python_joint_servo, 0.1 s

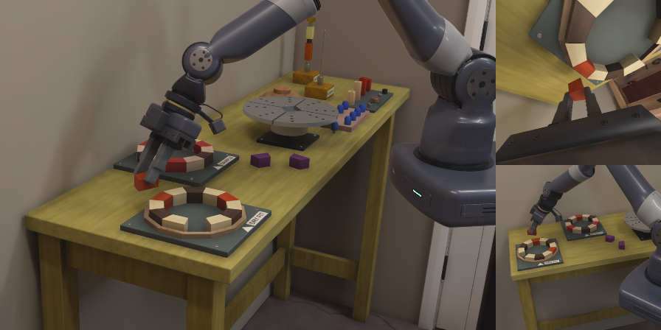R joints -1 53 71 28 29 -48, 702 64 75, 48 24 -85, -46 89 -1, 25. Torso joints 541. Base. Camera 807 1270 552, -22 -91 -35, -97 22 5
arm.servo_j([-0.019, 0.930, 1.235, 0.489, 0.512, -0.839])
arm.gripper.move(0.025)
torso.move(0.541)
base.move(0.000, 0.000, 0.000)

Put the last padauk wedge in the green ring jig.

arm.servo_j([-0.123, 0.875, 1.338, 0.263, 0.388, -0.423])
arm.gripper.move(0.020)
